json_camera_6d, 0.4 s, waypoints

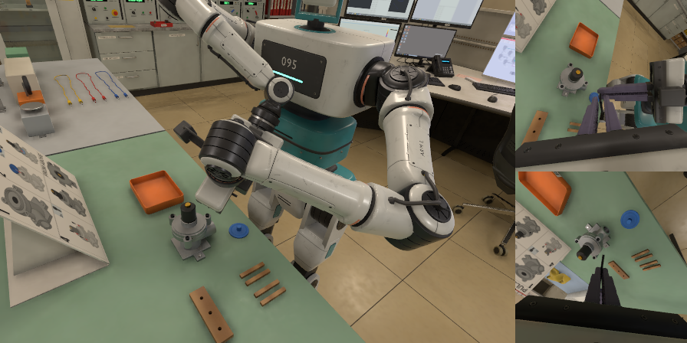R -74 45 670, -47 88 6, 88 48 -5, 5. L -66 42 623, -10 28 96, 47 -83 29, 14. Base. Camera 612, 8 -82 -57
{"right": {"position": [-0.074, 0.045, 0.670], "rotation": [0.072, -0.027, 0.997, 0.878, 0.476, -0.050], "gripper": 0.005}, "left": {"position": [-0.066, 0.042, 0.623], "rotation": [-0.876, -0.480, 0.042, 0.470, -0.833, 0.292], "gripper": 0.014}, "base": [0.000, 0.000, 0.000]}

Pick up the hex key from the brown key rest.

{"right": {"position": [-0.074, 0.045, 0.670], "rotation": [0.072, -0.027, 0.997, 0.878, 0.476, -0.050], "gripper": 0.000}, "left": {"position": [-0.067, 0.045, 0.634], "rotation": [-0.877, -0.478, 0.043, 0.469, -0.834, 0.291], "gripper": 0.014}, "base": [0.000, 0.000, 0.000]}
